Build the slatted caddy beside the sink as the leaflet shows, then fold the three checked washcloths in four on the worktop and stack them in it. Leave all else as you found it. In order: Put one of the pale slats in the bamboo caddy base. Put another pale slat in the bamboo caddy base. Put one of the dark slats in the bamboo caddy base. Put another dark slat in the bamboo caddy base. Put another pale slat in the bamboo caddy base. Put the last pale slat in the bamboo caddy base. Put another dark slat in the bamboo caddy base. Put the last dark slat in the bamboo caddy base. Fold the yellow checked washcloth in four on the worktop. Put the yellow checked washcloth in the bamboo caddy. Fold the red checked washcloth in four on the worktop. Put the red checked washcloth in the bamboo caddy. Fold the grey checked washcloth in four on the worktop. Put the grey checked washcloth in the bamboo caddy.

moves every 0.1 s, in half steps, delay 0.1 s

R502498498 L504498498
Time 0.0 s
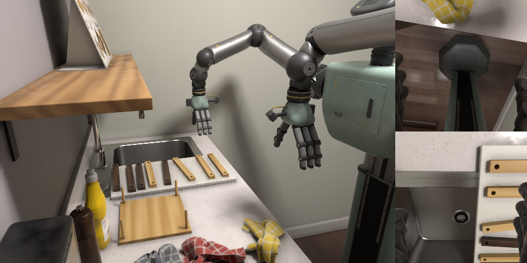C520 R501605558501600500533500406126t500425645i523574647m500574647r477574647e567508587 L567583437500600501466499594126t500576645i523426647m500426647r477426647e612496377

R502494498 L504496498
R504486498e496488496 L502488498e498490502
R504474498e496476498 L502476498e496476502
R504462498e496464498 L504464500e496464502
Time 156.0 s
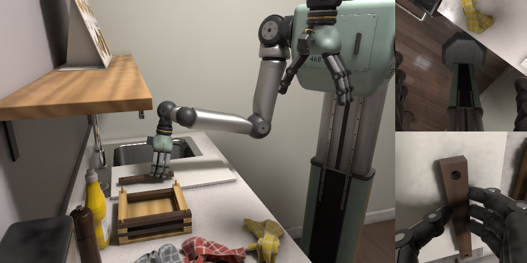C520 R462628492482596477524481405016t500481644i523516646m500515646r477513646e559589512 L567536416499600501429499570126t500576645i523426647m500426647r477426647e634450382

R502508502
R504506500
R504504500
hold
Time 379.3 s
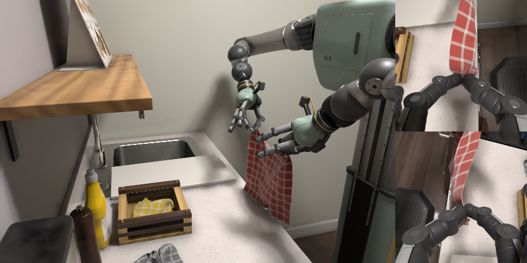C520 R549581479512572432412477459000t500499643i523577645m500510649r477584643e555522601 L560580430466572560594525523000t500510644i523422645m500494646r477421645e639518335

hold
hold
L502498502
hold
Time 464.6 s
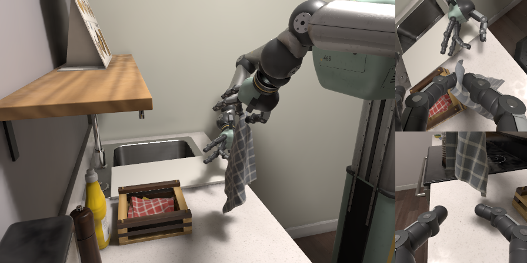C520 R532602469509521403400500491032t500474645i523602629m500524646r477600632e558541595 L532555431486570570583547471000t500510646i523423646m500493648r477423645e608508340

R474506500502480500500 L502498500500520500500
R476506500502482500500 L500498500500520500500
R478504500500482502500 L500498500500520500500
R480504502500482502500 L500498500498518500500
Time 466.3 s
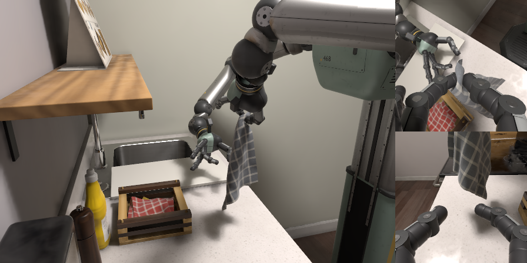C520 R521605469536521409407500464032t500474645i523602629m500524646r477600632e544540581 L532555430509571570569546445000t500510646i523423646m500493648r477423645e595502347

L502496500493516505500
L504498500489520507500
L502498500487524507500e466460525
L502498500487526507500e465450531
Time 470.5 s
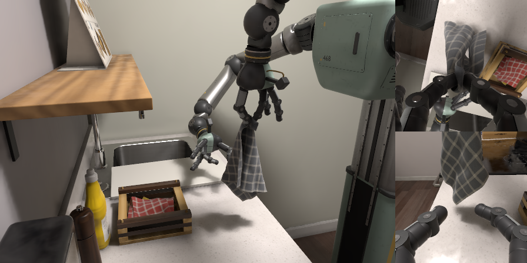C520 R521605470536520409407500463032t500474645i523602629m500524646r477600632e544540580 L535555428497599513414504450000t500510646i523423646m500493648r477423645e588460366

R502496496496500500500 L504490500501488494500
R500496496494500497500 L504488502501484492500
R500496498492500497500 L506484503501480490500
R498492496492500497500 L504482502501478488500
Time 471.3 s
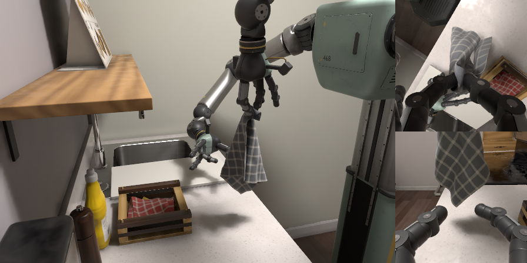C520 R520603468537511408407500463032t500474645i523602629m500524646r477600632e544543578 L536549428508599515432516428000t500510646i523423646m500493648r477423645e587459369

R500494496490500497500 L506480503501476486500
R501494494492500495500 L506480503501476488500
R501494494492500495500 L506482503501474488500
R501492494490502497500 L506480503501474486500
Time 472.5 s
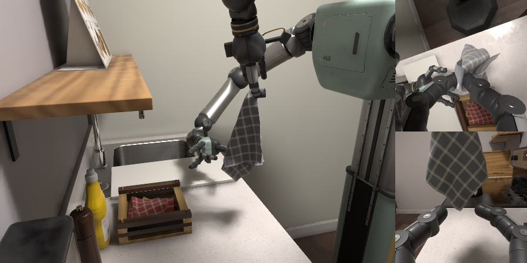C520 R520599464537488408407500463032t500474645i523602629m500524646r477600632e547553573 L538537431525593528489531406000t500510646i523423646m500493648r477423645e586457372

R503492490492500497500 L506480501505474488500e507502491
R505492490490500497500 L506480503509474489500e515498487
R505492490490500497500 L508480503509474491500
R505490490490500497500 L508480503509476491500
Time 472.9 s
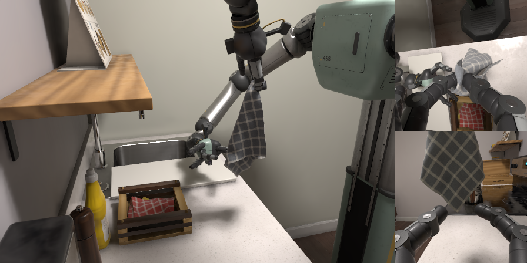C520 R520598462536482409407499463032t500474645i523602629m500524646r477600632e548556570 L538533431527589537510536407000t500510646i523423646m500493648r477423645e588458369

R505492490492500495500 L508478503511476491500
R503492490492500495500 L508480501511474493500
R503492490490500497500 L508480501511474493500
R505492490490500497500 L508480503511474491500
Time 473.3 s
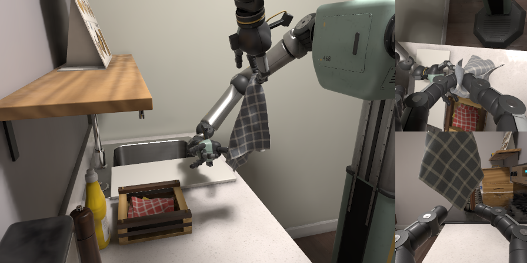C520 R520596460536475410407500463032t500474645i523602629m500524646r477600632e549559568 L539528432524584549530541414000t500509646i523423646m500493649r477423645e592462362

R505492490492500497500 L508480505511476491500
R505492490490500497500 L508480505511476493500
R505492490490500497500 L508480505511474493500
R505492492492500495500 L508480503511474491500
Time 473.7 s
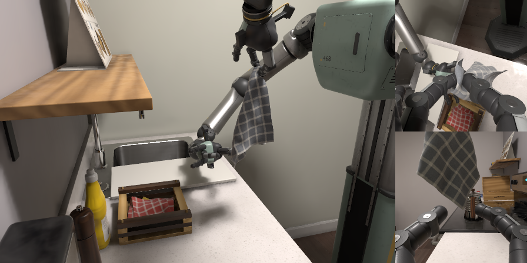C520 R521595458535468412407499463032t500474645i523602629m500524646r477600632e550562564 L540524433519579559548545425000t500509646i523423646m500493649r477423645e597468355

R503492490492500495500 L508480505511476491500
R503492492492500497500 L508480505511478493500
R505492494492500497500 L508482505508478495500
R505494494492500497500 L506486503507482495500
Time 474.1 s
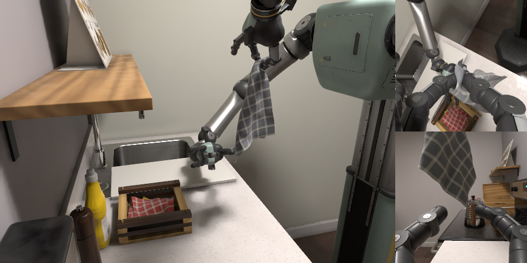C520 R521593456534461415407500463032t500474645i523602629m500524646r477600632e552565561 L541519434511572568565547440000t500509646i523423646m500493649r477423645e603476347

R503494494 L506488505507486495500
R502496498496502500500 L504492504504490496500
R502498500 L504494502502494498500
hold
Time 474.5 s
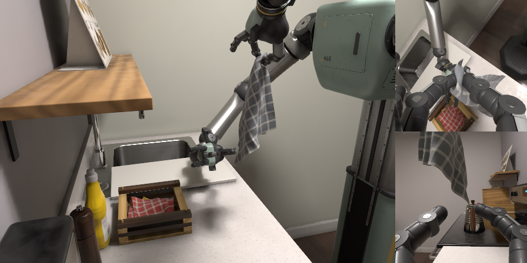C520 R521593455533458416407499464032t500474645i523602629m500524646r477600632e553566559 L541518434507570571571547447000t500509646i523423646m500493649r477423645e606479346

hold
hold
hold
L502498502
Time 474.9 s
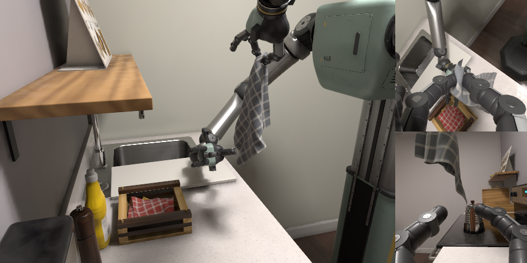C520 R521593455533458416407499464032t500474645i523602629m500524646r477600632e553567559 L541518434507570571571547447000t500509646i523423646m500493649r477423645e606479345

L502498504
hold
hold
hold
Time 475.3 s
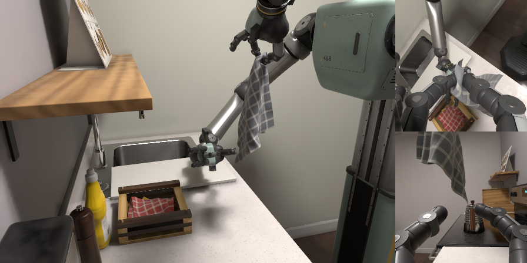C520 R521593455533458416407499464032t500474645i523602629m500524646r477600632e553567559 L541517434507570571571547447000t500509646i523423646m500493649r477423645e606479345

hold
hold
hold
hold
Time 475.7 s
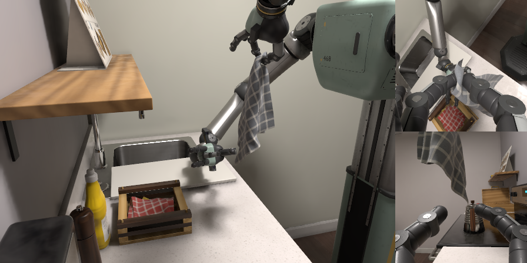C520 R521593455533458416407499464032t500474645i523602629m500524646r477600632e553567559 L541517434507570571571547447000t500509646i523423646m500493649r477423645e606479345

hold
hold
hold
hold
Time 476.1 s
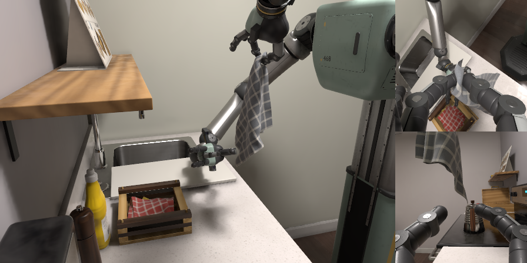C520 R521593455533458416407499464032t500474645i523602629m500524646r477600632e553567559 L541517434507570571571547447000t500509646i523423646m500493649r477423645e606479345

R504496496
R505496492
R507496485
R508494477
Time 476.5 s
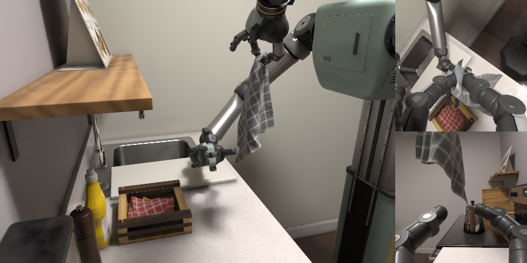C520 R521592453533458416407499464032t500474645i523602629m500524646r477600632e553567559 L541517434507570571571547447000t500509646i523423646m500493649r477423645e606479345

R511494471
R511494469
R513492467
R511492467
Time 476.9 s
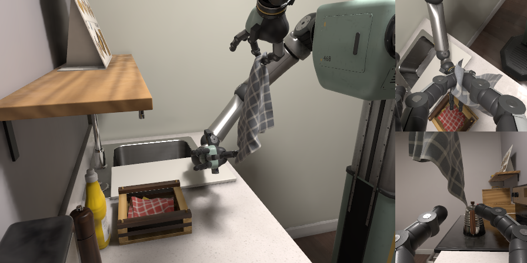C520 R523591447533458416407499463032t500474645i523602629m500524646r477600632e553568556 L541517434507570571571547447000t500509646i523423646m500493649r477423645e606479345

R511492471500500500500
R510492473
R510490477
R510488481
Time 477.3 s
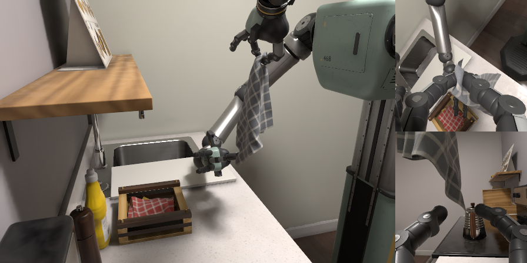C520 R526590439533458416407500463032t500474645i523602629m500524646r477600632e552569552 L541517434507570571571547447000t500509646i523423646m500493649r477423645e606479345

R510490483
R509490485
R507490487
R507492489
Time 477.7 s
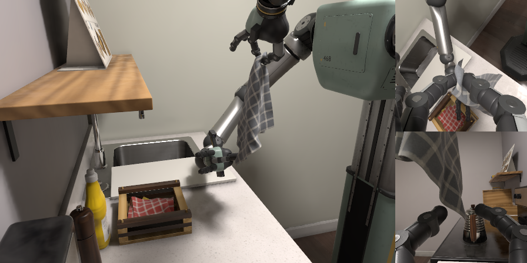C520 R527588436533458416407500463032t500474645i523602629m500524646r477600632e552569551 L541517434507570571571547447000t500509646i523423646m500493649r477423645e606479345

R507494493
R504494496
hold
R502498502
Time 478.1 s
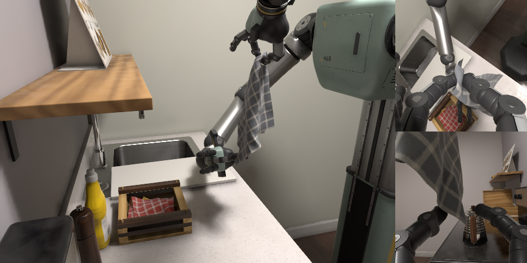C520 R528587434533458416407500463032t500474645i523602629m500524646r477600632e552569550 L541517434507570571571547447000t500509646i523423646m500493649r477423645e606479345

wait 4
Rt500502500m500499500r500503498
Rt500505500m500496500
Rt500505500
Rt500505500m500496500
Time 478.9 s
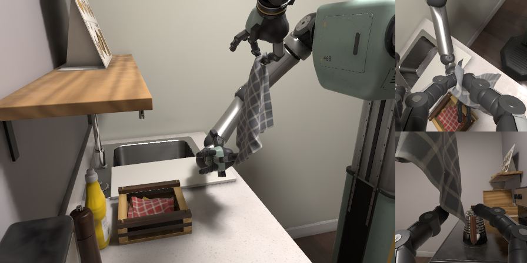C520 R528587434533458416407500463027t500477645i523602629m500522646r477602630e552569550 L541517434507570571571547447000t500509646i523423646m500493649r477423645e606479345

R502498500t500505500m500496500
Rt500505500m500496500
Rt500505500m500496500
Rt500505500m500496500
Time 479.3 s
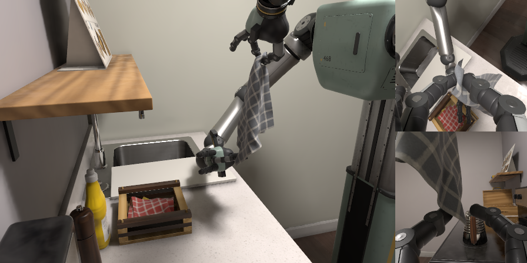C520 R528587434533458416407500463017t500482645i523602629m500517646r477602629e552569550 L541517434507570571571547447000t500509646i523423646m500493649r477423645e606479345

Rt500505500m500496500
Rt500505500m500496500
Rt500505500m500496500
Rt500505500m500495500
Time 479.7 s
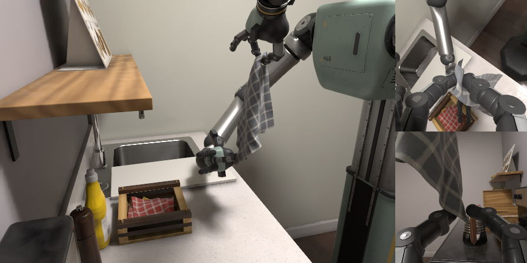C520 R528587434533458416407500463006t500488645i523602629m500512646r477602629e552569550 L541517434507570571571547447000t500509646i523423646m500493649r477423645e606479345

Rt500505500m500495500
Rt500505500m500495500
Rt500505500m500495500
Rt500506500m500494500
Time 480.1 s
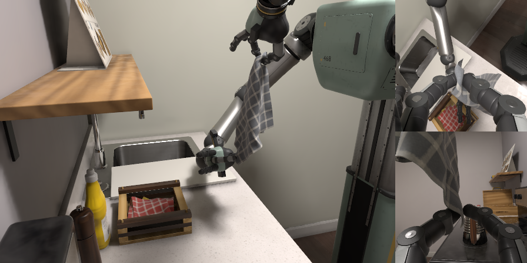C520 R528587434533458416407500463000t500492646i523602629m500510648r477602629e552569550 L541517434507570571571547447000t500509646i523423646m500493649r477423645e606479345

Rt500507499m500493499
Rt500513494i500498502m500482491r500498502
Rt500524486i500496503m500466479r500494505
Rt500531479i500494505m500456467
Rt500531480i500494505m500456468r500494505
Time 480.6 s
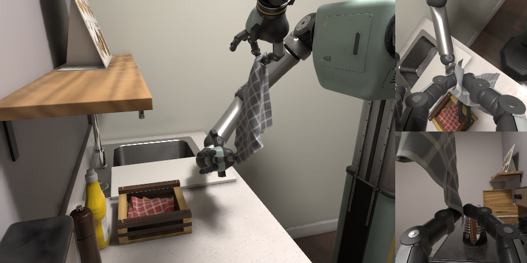C520 R528587434533458416407500463000t500493647i523600631m500509648r477599632e552569550 L541517434507570571571547447000t500509646i523423646m500493649r477423645e606479345

R504496502i500494505r500494505
R504496500i500493505r500493505
Ri500493504r500493505
R502498500i500493504
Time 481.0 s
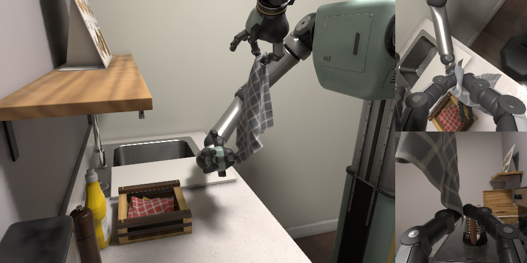C520 R528587434533458416407500463000t500493647i523592637m500509648r477591638e552569550 L541517434507570571571547447000t500509646i523423646m500493649r477423645e606479345

R502498500i500493504r500495503
Ri500494503
Ri500494503
Ri500495503r500497502
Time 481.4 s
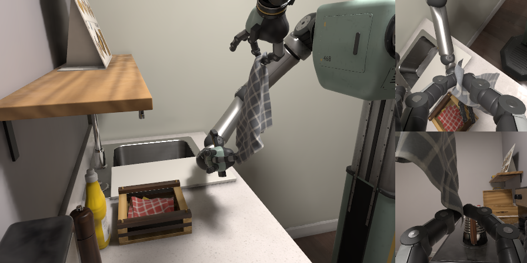C520 R528587434533458416407500463000t500493647i523584642m500509648r477586642e552569550 L541517434507570571571547447000t500509646i523423646m500493649r477423645e606479345

hold
Ri500496502
Rr500500499
Rr500501499
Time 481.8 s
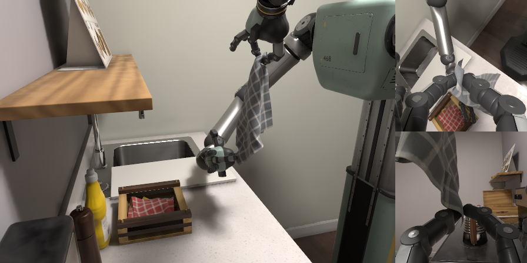C520 R528587434533458416407500463000t500493647i523579644m500509648r477583643e552569550 L541517434507570571571547447000t500509646i523423646m500493649r477423645e606479345

Rr500500499
Rr500496502
hold
Rr500495502
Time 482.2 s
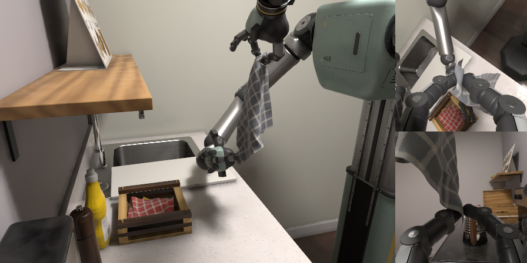C520 R528587434533458416407500463000t500493647i523578645m500509648r477582643e552569550 L541517434507570571571547447000t500509646i523423646m500493649r477423645e606479345

hold
hold
R502496504502500500500 L504502500
R501496508504500502500 L504504496502498500500
R499494514506500505500 L505508490502496498500
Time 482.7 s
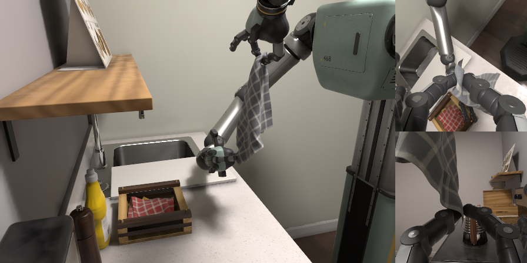C520 R528587434533459415407500463000t500493647i523578645m500509648r477578645e552569550 L541518434507570571571547447000t500509646i523423646m500493649r477423645e606479345

R498492518507500507500e486480525 L507510487502496496500
R496490522511502507500e483472535 L510516483504496496500
R496488528513502509500 L510518477504494496500
R495486532515502511500 L510520473505492494500
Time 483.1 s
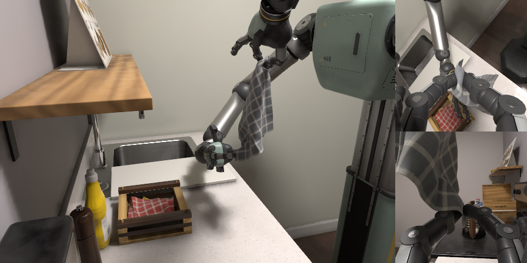C520 R527586438534467412407498464000t500493646i523578645m500509648r477578645e549563559 L542521430506567574574547451000t500509646i523423646m500493649r477423645e610483342

R495488534517502512500 L511522469507492495500
R493486534519502512500 L511524469507492495500
R493484536519502512500 L511526469507492495500
R493484536519502512500 L511528471507492493500
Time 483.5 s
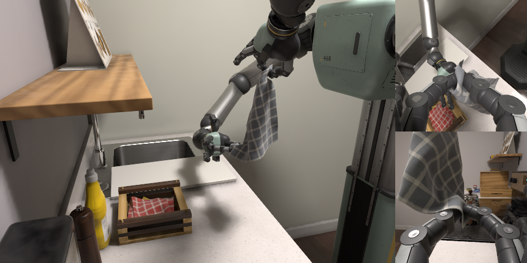C520 R525584444535480409406495465000t500493646i523578645m500509648r477578645e547556567 L544525424504564577578546457000t500509646i523423646m500493649r477423645e615487340

R493484534519502514500 L511530471507492493500
R495482532519502514500 L508532473507490493500
R497480532519502512500 L506536476509490493500
R495476530521502514500 L506542478509488493500
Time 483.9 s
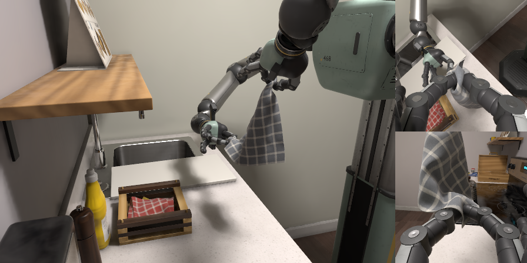C520 R523581450534496406406491466000t500493646i523578645m500509648r477578645e545547576 L545532417503560580583543465000t500509646i523423646m500493649r477423645e621492337

R496476528521502514500 L506546480509488493500
R498476528521502514500 L504548482509488493500
R498474528523502514500 L504550482509488491500
R498472526523502514500e496448524 L503552484511488491500
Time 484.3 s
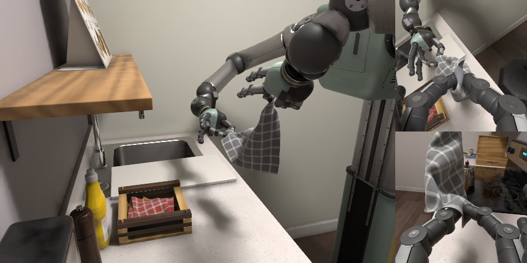C520 R522577457532514406407487466000t500493646i523578645m500509648r477578645e545536584 L546542412499554584588540475000t500509646i523423646m500493649r477423645e626498336

R498474526523504514500e498452522 L503552484511488493500
R498474524523504514500e498454518 L501552486509486493500m500526486
R498472524521502516500 L501552490509486491500
R500472520521502516500 L500552496511488491500
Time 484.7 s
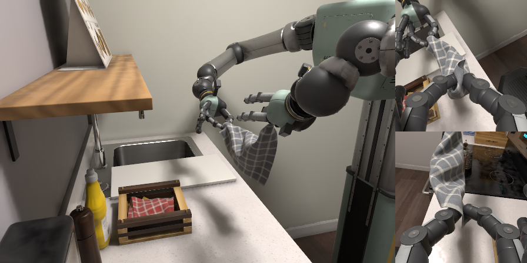C520 R521572462527534410407483466000t500493646i523578645m500509648r477578645e545526590 L546554409494548588592536487000t500509646i523423646m500493649r477423645e629503335

R500476518523502514500 L498552500511488491500
R501476514523502514500 L495552506509486491500
R501474512523502514500 L495552512509486491500e494518501
R505474510523502514500 L493552515509486493500e488516501
